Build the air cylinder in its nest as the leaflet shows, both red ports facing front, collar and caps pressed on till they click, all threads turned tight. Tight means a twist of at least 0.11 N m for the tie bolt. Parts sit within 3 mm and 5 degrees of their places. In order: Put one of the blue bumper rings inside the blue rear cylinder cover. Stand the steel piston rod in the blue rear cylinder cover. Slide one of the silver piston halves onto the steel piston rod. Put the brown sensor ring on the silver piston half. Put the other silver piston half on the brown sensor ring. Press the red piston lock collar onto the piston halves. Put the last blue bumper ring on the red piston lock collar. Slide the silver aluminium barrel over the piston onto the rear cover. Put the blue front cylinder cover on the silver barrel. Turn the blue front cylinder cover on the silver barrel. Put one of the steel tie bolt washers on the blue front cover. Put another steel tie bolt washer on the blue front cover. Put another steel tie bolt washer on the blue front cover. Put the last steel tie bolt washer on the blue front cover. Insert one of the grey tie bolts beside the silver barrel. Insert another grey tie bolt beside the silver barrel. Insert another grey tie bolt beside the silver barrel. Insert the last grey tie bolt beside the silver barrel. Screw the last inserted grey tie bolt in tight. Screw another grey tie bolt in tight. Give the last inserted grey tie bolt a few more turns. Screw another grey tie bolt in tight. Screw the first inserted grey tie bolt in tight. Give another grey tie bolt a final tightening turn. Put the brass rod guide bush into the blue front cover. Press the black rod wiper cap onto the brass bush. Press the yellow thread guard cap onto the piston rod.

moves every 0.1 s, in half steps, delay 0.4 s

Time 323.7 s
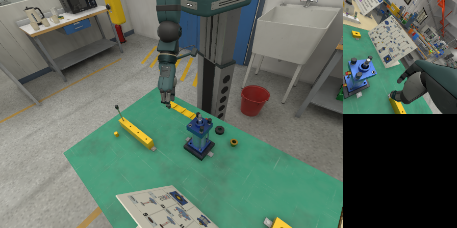C546 R489604362500600500468500405014t515526624i515568625m506543574e504470421

R396514541500522500500
R396514543500522500500
R396512541500522502500
R398514541500520502500
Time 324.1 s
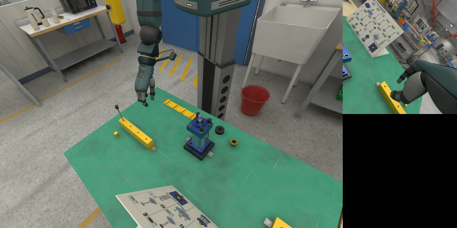C546 R467608370500600500452500412014t515526624i515568625m506543574e492473425

R400514541500520500500
R414512537500516500500
R436508527500512502500
R462504518
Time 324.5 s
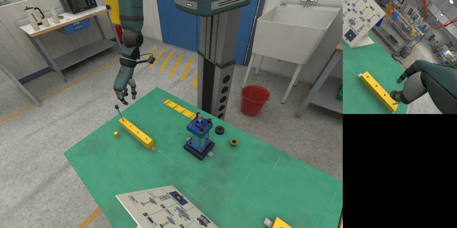C546 R448610377500600500440500420014t515526624i515568625m506543574e480477430

R482500510
R494500504500502500500
hold
R500500500500500500500
